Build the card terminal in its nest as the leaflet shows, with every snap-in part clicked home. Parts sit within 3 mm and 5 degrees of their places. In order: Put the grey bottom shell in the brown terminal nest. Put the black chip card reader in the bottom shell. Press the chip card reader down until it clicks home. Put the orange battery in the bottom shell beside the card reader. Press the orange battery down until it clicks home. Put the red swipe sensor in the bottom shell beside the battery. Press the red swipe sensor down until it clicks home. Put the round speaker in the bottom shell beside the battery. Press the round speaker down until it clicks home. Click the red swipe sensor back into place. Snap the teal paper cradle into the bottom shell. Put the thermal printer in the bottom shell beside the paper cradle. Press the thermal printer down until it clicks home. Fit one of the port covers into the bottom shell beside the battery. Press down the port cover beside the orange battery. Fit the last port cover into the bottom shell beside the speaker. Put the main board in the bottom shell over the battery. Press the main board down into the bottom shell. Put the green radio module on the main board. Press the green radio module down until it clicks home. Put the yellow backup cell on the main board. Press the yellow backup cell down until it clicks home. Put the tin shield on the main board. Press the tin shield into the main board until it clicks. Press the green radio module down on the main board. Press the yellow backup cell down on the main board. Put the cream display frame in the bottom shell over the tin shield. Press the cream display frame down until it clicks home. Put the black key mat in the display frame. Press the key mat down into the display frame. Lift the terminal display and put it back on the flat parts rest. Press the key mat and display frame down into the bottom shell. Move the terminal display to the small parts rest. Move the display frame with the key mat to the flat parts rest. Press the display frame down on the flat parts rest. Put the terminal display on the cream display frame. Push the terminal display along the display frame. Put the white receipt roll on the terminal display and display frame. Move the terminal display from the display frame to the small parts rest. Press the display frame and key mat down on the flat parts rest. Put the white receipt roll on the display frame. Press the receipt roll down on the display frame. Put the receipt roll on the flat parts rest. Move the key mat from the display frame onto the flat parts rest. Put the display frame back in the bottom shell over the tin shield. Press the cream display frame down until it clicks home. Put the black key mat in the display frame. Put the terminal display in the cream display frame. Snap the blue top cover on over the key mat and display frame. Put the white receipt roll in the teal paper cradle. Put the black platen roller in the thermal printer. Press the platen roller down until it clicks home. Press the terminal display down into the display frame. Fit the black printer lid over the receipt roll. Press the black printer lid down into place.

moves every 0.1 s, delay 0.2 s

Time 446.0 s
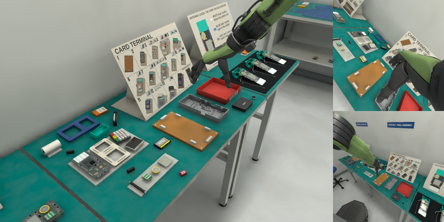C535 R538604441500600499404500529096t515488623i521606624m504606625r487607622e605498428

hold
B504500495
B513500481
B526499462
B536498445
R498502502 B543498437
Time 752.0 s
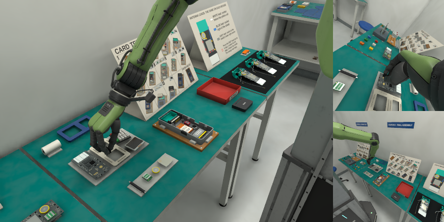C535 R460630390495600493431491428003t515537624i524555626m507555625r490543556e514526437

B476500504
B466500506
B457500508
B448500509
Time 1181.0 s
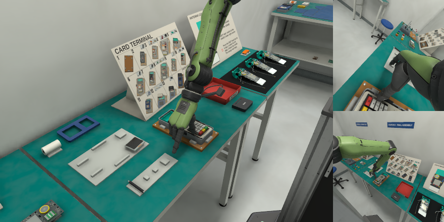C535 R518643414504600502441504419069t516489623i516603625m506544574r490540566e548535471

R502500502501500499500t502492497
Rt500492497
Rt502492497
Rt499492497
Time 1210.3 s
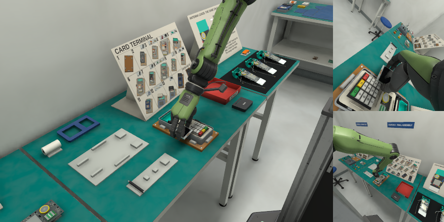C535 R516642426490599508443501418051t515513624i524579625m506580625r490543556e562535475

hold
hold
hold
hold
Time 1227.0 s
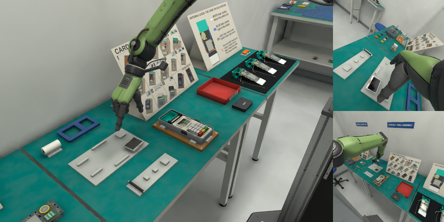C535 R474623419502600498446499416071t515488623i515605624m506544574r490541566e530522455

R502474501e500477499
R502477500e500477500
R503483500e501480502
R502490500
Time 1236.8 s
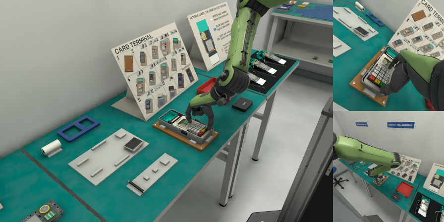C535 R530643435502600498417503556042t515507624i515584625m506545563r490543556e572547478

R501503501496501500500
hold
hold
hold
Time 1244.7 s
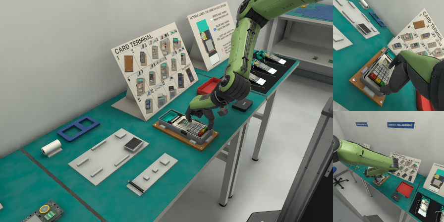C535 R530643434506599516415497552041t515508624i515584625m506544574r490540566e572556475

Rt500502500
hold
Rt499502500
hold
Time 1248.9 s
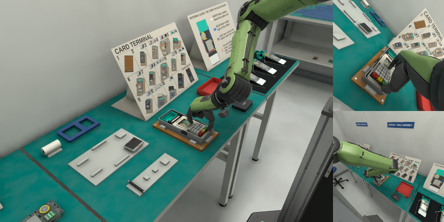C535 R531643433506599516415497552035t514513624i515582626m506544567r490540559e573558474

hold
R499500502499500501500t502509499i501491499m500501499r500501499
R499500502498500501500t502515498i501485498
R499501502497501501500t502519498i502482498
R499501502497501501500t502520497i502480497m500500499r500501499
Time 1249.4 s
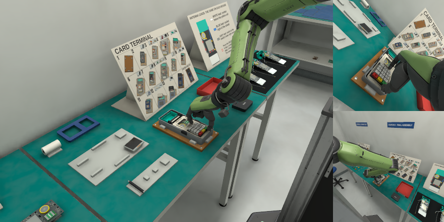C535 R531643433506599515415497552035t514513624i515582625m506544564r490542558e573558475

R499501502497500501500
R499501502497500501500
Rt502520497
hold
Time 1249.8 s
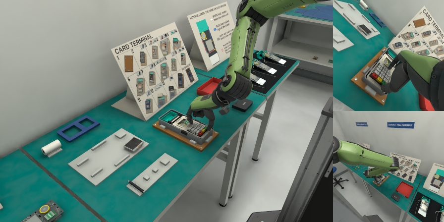C535 R531643433504599511415498552035t514513624i515582625m506545564r490543556e572555476

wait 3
R500502501499500500500
R500502501498500500500
R500502501497500501500
R500502501497501501500
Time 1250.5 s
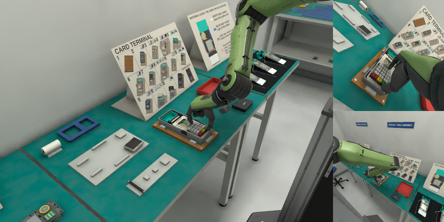C535 R531643433503600509415498553035t514513624i515582625m506545563r490543556e571554476

R500502501
R500502501499500500500
hold
hold
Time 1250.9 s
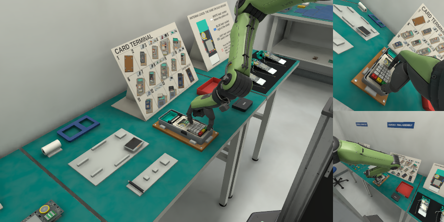C535 R530643433502600506416499554035t514513624i515582625m506545563r490543556e570552477

hold
R500502501499500500500
R500503501498500500500
R500503501497500500500
R500503500497500500500
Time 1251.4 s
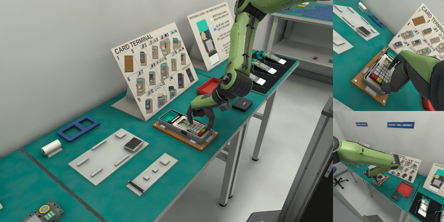C535 R530643433502600505415499553035t514513624i515581625m506545563r490543556e570551477

hold
R501503500
hold
hold
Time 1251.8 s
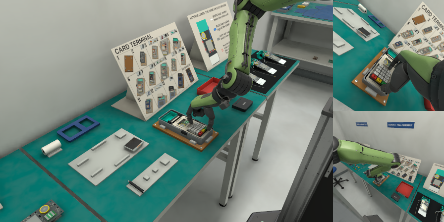C535 R530643433501600502416500554035t514512624i515581625m506545563r490543556e569549478

hold
R501503501498501499500
R501503501497501500500
R501503501496500500500
R502503501496500499500
hold
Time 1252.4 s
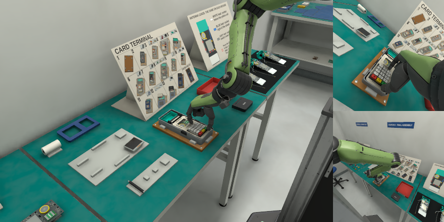C535 R530642433501600501416500554035t514512624i515581625m506545563r490543556e568549478

Rt501522497m500501499r500500499
Ri502481498
R500500500500500500500
hold
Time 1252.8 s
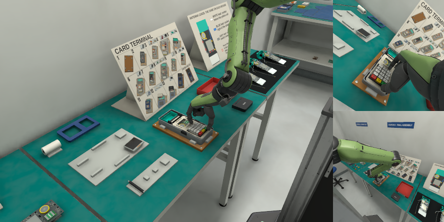C535 R530642433501600498416502554036t515512624i515581625m506545563r490543556e567546478

Rt501521497
hold
R500501500
Rt501522496
hold
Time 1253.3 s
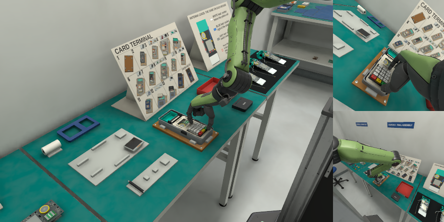C535 R530642433500600498416501554036t514512624i515581626m506545563r490543555e567546478

hold
Rt501522497
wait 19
Ri502481497
hold
hold
hold
hold
hold
Rt500522496
hold
hold
Rt500521497
R500502500t501521497
R500504500e500503500
hold
Rt500518498i502484498
Rt500512499i502490499m500499501r500500501
R500504501t500509499i502493500m500499503r500499503
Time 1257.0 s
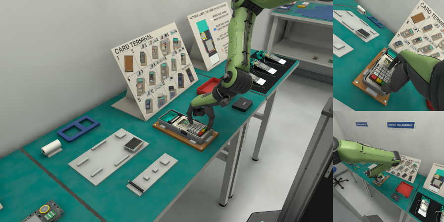C535 R530642433500600498416501555035t514513624i515581625m506545563r490543555e567547478

Rt500510499i501494500m500499504r500499504
R500504500t500511499i501493500m500499504r500499503
Rt500512499i501492500
R500505501t500511499i501493500
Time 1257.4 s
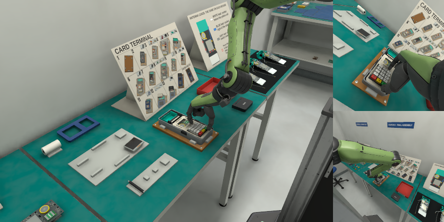C535 R530642433500600498416501555036t514512624i515581625m506544565r490542558e567547478

Rt500510499r500500501
Rm500500501
Rr500499501
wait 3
R500505501498500499500
R500505501497500499500
R500505501496500499500
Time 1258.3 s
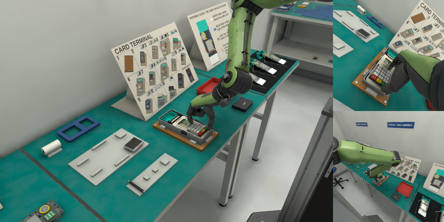C535 R530642433500600499416501555035t514512624i514581625m506544569r490541561e567547478

Rt502510500
R501505501498500499500
R501505501498500499500
hold
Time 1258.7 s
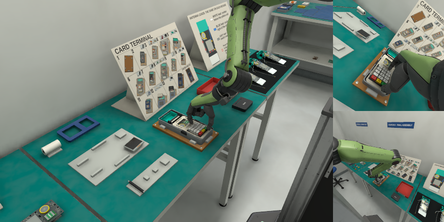C535 R530642433499600495416502555036t514511624i514581625m506544569r490541561e565545478

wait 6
Rt501510499
hold
hold
R501505501498500499500
R501505501497500499500
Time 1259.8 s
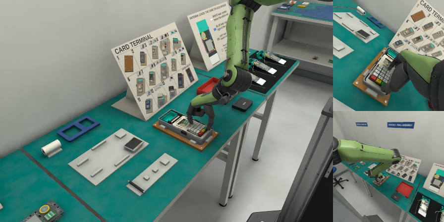C535 R530642433499600494416503555035t514511625i514581625m506544569r490541561e564544478

R501505501497500499500
R501505501497500499500
hold
hold
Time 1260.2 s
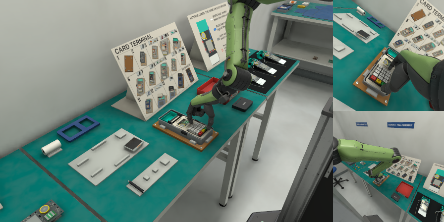C535 R530642433499600492417504555035t514512624i514581625m506544569r490541561e563543479

hold
hold
hold
R501505501499500499500
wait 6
R501505501498500499500
R501505501497500499500
R501504501497500499500
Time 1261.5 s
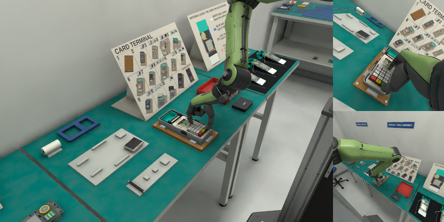C535 R530642433499600491417504555035t514512624i515581625m506544569r490541561e563542478

R501504501497500499500
hold
hold
hold
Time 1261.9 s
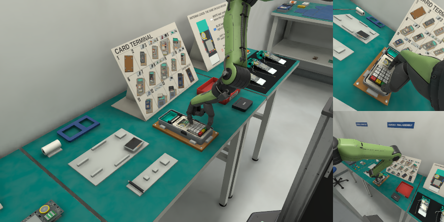C535 R530642433500599488417506556034t514513624i515581625m506544569r490541561e561540478

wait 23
Rt501509499i501492499
Rt501510499i501490499m500500499
Rt501511499i501489499r500501499
Rt501512499i501488499m500500498r500501498
Rt501513499i501487499
Rt501514498i502485498m500501498r500500498
Rt501515498i502484498
Rt501515498i502483498m500501498r500501499
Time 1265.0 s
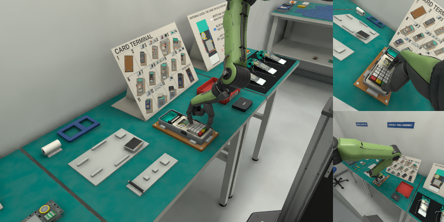C535 R530642433500599488417507556032t515516624i515581625m506544567r490542559e560539478

Ri501481498r500501499
Rt500514498m500500498r500501498
Ri501480497
hold
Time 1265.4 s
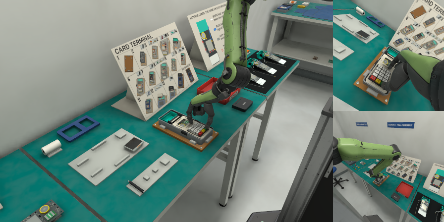C535 R530641433500599487417507556029t516519624i515582625m506545564r490543558e560538478

hold
hold
hold
R499501500
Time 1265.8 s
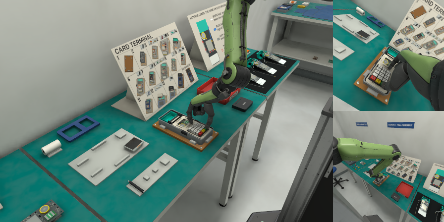C535 R530641433500599487417507555028t516520624i515582625m506545563r490543556e560538478

R499498500e506500501
R499497500
Rt500512498i501489499
Rt500507499i500498500m500501498r500501498
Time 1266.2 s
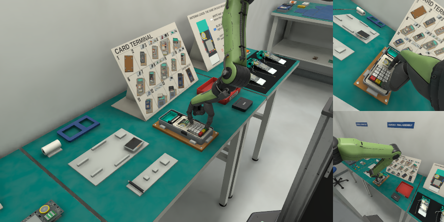C535 R530641433501599487417508555024t516520624i515574625m506545563r490543556e560538478

Rt499488502i499509502m500499508r500498508
Ri499512502r500498508
Rt500490501i499513502
R500500500t500496500i499509500m500500505r500499504
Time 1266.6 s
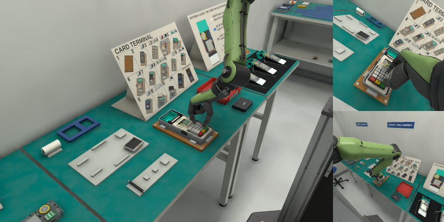C535 R530640433500599487417507555014t515527623i516568624m506544564r490542557e560538478

Ri500500499r500499503
Ri500497499
Ri500497500
Rt500495500i500503500
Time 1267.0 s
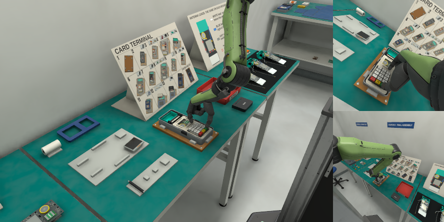C535 R530640433500599487417507555029t515517624i515580625m506543574r490540565e560537478

Rt500488500i500511500
hold
hold
hold
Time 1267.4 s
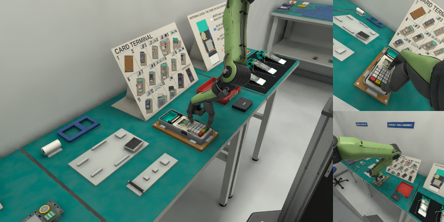C535 R530640433500599487417507555036t515512624i515582625m506543574r490540566e560537478

hold
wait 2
R500498500e501498500
R500492500e501492500
R500485500e501486500
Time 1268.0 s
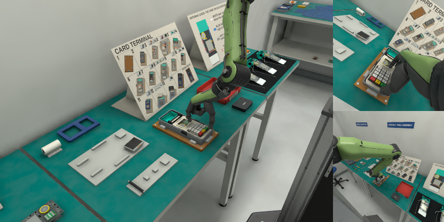C535 R530640433500599487417507555045t515505624i515588625m506543574r490540566e560537478

R500483500e501484500
R500488500e501489500
hold
hold
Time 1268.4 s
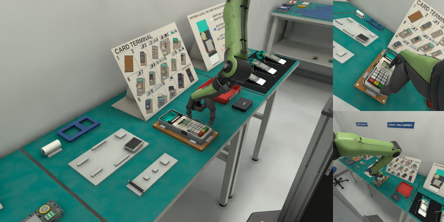C535 R530635433500599487417507555045t515505624i515588625m506543574r490540566e560532478

hold
hold
hold
Rt500498500i501502500m500500503
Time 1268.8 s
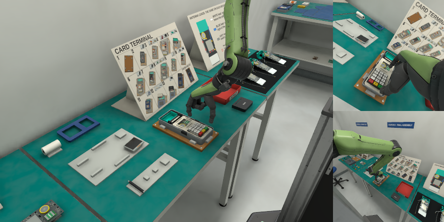C535 R530634433500599487417507555045t515505624i515588625m506543574r490540566e560531478

Rt500493501i504508501m499502520
Rt500488500i506512500m499522540
Rt500486499i506511500m500548545
Rt500490498i505507499m501551527
Ri503505499m501539509
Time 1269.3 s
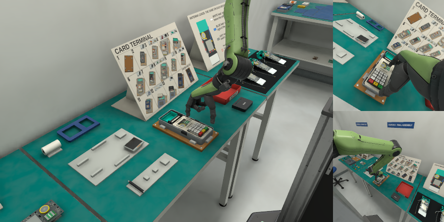C535 R530634433500599487417507555059t515498625i518597626m505547598r490540566e560531478

Rm501520500
hold
hold
hold
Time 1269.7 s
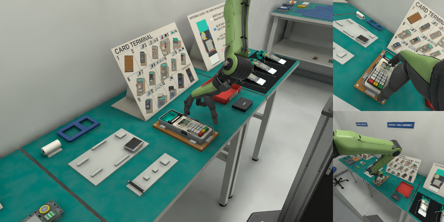C535 R530634433500599487417507555096t515488623i523604625m506603626r490540566e560531478

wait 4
R494498499501497500500t500503501i500497501m500497500
R488496497501493500500t500507501i500496501m500496500
R481496494501488500500i500496501m500495500
R476497492501484499500t500507501i500495500m500495500
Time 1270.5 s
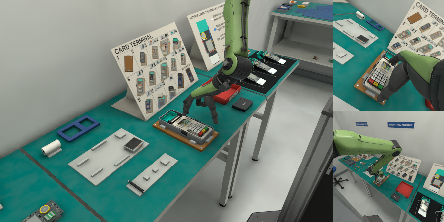C535 R529634433500599488416507554096t515488623i523605625m507605625r490540566e559531478

R474499491501482498500i500495500m500495500
R474501491501482498500t500506500i500496500m500495500
R474501491501483499500i500496500m500495500
R474499492502483500500t500504500i500496500m500495500
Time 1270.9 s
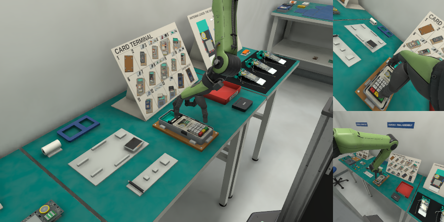C535 R521633430504599490407508536086t515497625i523598626m506599625r490540566e548524472

R475495492505484501500t500505500i500496500m500495500
R475493492507484502500i500496500m500495500
R476494492506484501500i500496500m500495500
R476496492505484500500i501500500m500499500
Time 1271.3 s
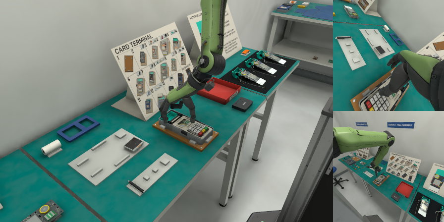C535 R511632427507600495401508513074t515503624i523593626m506592625r490540566e541520467

R476498493502484498500t500506500i500498500m500498500r500500499
R478500493498484496500t500501500i500498500m500499500r500500501
R481500495495484494500t501505500i500497500m500496500r500500499
R484499496493485493500t500498500i500499500m500499500r500500501
